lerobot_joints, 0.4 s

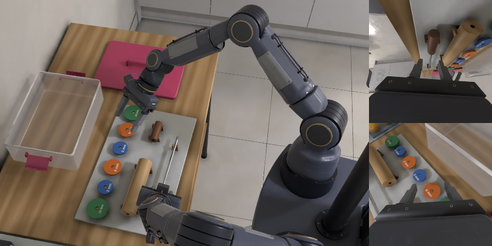R joints 10 51 0 76 34 40 83, 642 -160 78, 34 59 -73, 86 -50 0, 72. L joints 6 37 9 116 40 22 53, 449 49 85, 18 -63 -75, 98 7 17, 40. Torso joints 503. Base. Camera 202 624 1303, 17 -55 -81, -95 -30 0
{"right_j1.pos": 10.1, "right_j2.pos": 51.4, "right_j3.pos": 0.2, "right_j4.pos": 76.2, "right_j5.pos": 33.7, "right_j6.pos": 39.7, "right_j7.pos": 82.6, "right_grip.pos": 65, "left_j1.pos": 5.8, "left_j2.pos": 36.7, "left_j3.pos": 9.3, "left_j4.pos": 115.5, "left_j5.pos": 40.4, "left_j6.pos": 21.8, "left_j7.pos": 52.7, "left_grip.pos": 36, "t1.pos": 502.8, "forward.pos": 0.0, "left.pos": 0.0, "turn_left.pos": 0.0}

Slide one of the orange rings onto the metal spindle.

{"right_j1.pos": 11.8, "right_j2.pos": 54.4, "right_j3.pos": 1.4, "right_j4.pos": 75.6, "right_j5.pos": 34.4, "right_j6.pos": 37.8, "right_j7.pos": 79.8, "right_grip.pos": 65, "left_j1.pos": 8.7, "left_j2.pos": 41.4, "left_j3.pos": 11.1, "left_j4.pos": 114.0, "left_j5.pos": 41.2, "left_j6.pos": 19.2, "left_j7.pos": 49.1, "left_grip.pos": 36, "t1.pos": 502.7, "forward.pos": 0.0, "left.pos": 0.1, "turn_left.pos": 0.0}
